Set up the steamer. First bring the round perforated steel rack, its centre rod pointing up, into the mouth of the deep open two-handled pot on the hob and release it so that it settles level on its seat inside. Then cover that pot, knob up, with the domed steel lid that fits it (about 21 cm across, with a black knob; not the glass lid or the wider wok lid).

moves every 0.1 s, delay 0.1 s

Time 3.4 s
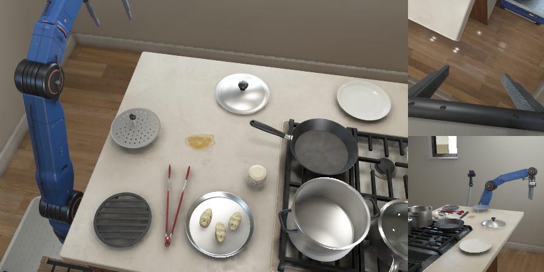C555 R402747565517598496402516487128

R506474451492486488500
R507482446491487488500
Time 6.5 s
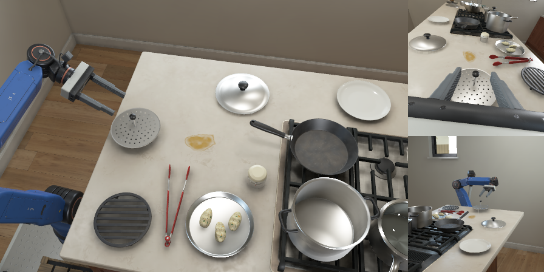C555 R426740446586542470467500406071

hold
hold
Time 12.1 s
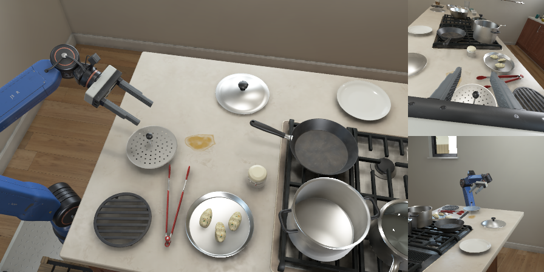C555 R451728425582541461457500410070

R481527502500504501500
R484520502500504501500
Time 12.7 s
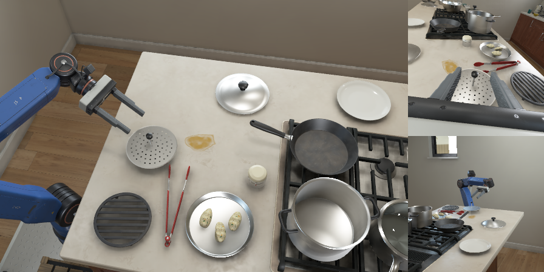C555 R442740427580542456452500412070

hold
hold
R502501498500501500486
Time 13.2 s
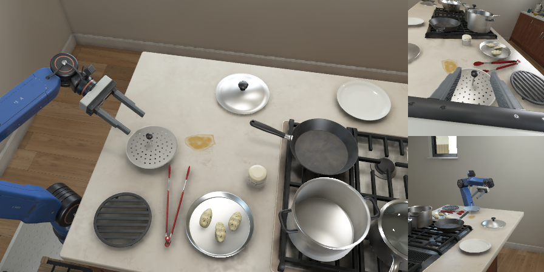C555 R443741426579542456451500413070

R513515491
R515517491
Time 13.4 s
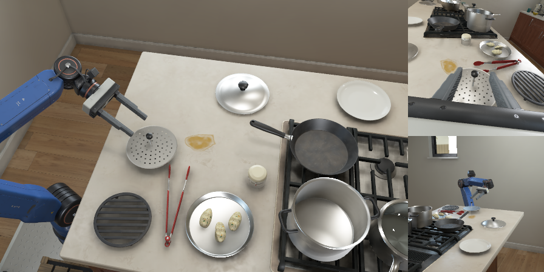C555 R445744425579542455451500413056

R515515490
R515513491
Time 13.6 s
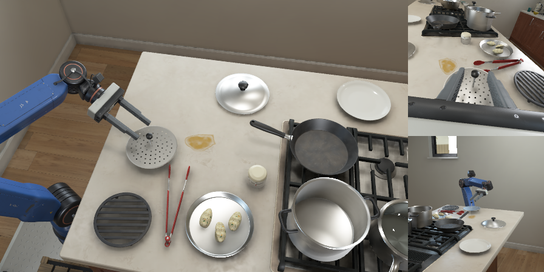C555 R449747423579542455451500413056

R513511491
R509507494
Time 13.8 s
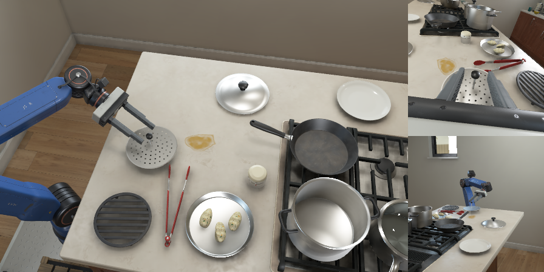C555 R452750421579542455451500413056

R505504496
R502501498
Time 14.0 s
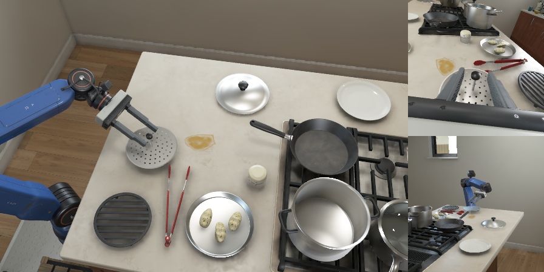C555 R454752421579542455451500413056

hold
hold
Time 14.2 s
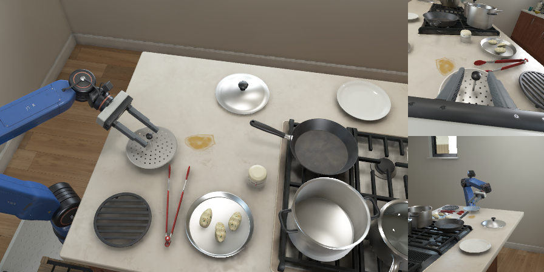C555 R454752420579542456451500413056

R499498499500500500460
R499498499500500500460
R499498499500500500460
hold
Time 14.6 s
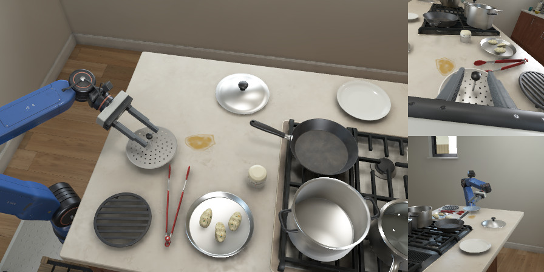C555 R454752420579542456451500413056

R499498499500500500467
hold
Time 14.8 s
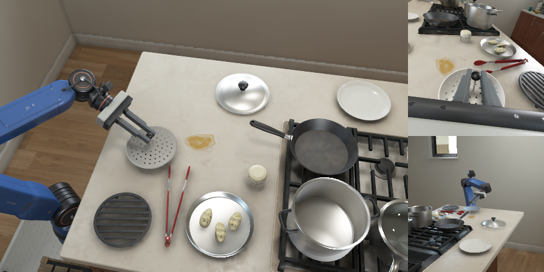C555 R454752420579542456451500413021

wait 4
R499493499
R500486499
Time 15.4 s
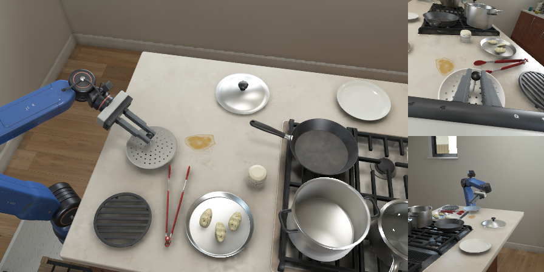C555 R454752420579542456451500413021

R502476498
R504468496
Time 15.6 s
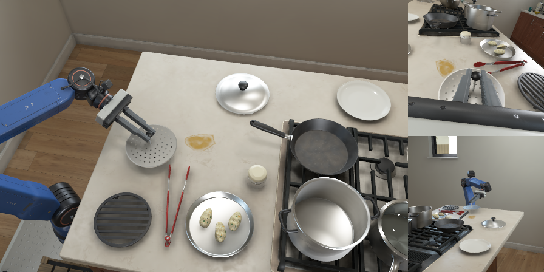C555 R454749420579542456451499413021

R510459492500499499500
R517453489500498499500
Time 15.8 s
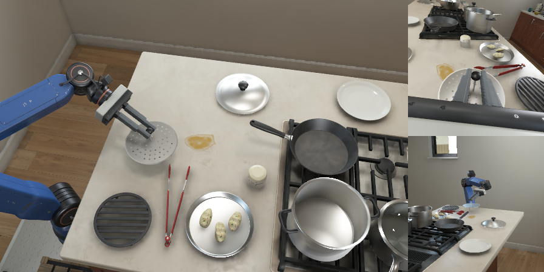C555 R456743419579543456451500413021

R522449486500498499500
R525447484500498499500
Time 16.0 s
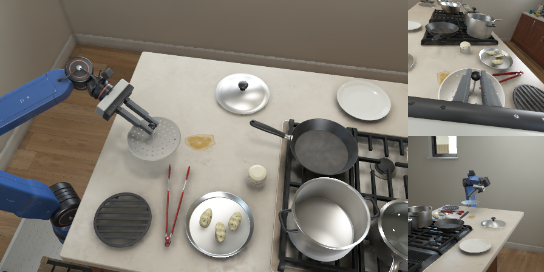C555 R460733417580543457453500412021

R528448483
R531451481499498499500
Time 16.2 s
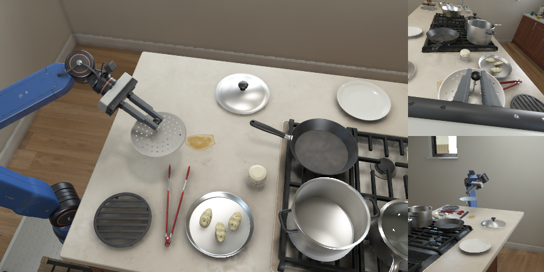C555 R465723414580543458454500411021

R536457478499498498500
R540461475499498498500
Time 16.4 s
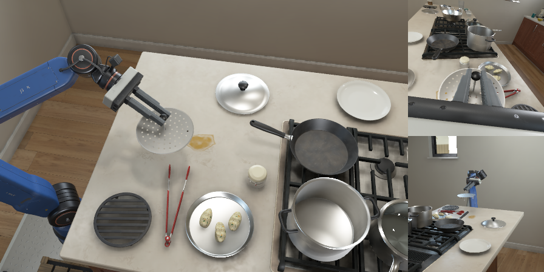C555 R472714410581543459455500411021

R544469473499498498500
R547476471499498498500
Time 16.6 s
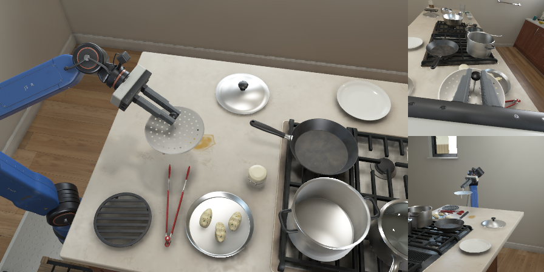C555 R481707405581542460456500410021

R549485470499498497500
R551491469
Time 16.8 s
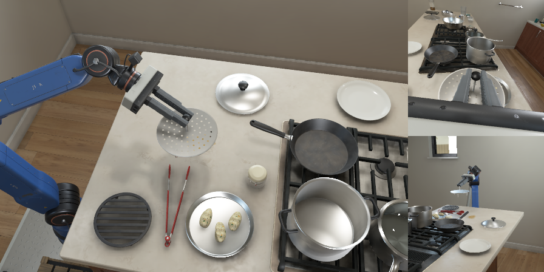C555 R491703400582542462458500409021

R551496469499499497500
R551498469499498497500
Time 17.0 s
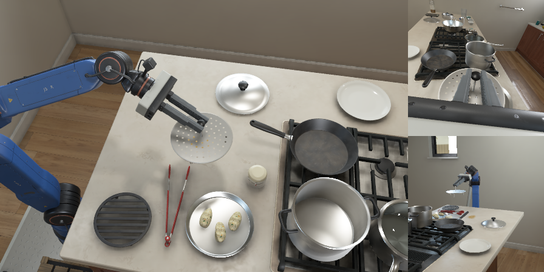C555 R501701394583540462458500409021

R550498469
R551498469499498498500
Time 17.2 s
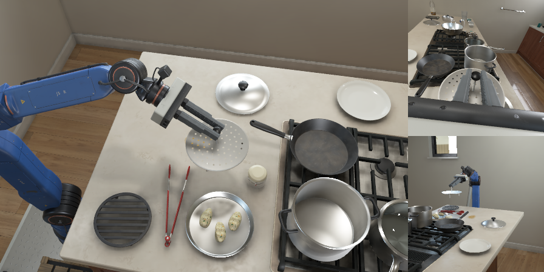C555 R512701388585539463460500408021

R552499470
R551499469499499498500
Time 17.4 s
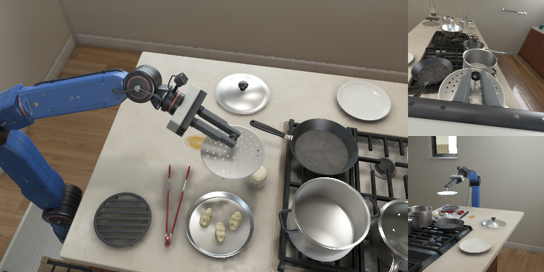C555 R523701382585538464461500408021

R551499470499498497500
R550498469499498497500
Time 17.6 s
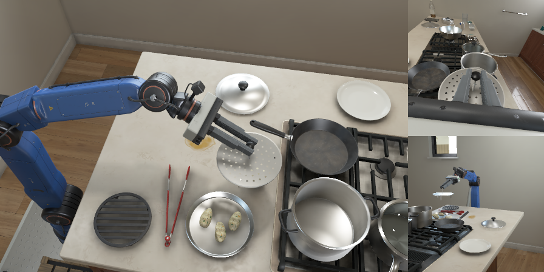C555 R534702376586538465462500408021

R550498469499498497500
R551499469
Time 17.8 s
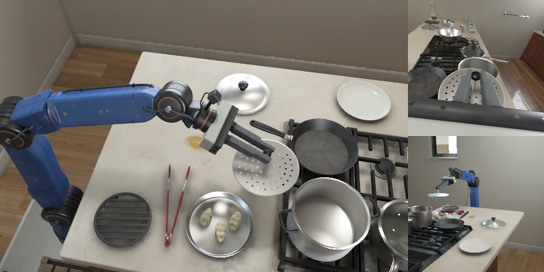C555 R544702370587536466463501407021

R551501469499499498500
R550501470499498498500
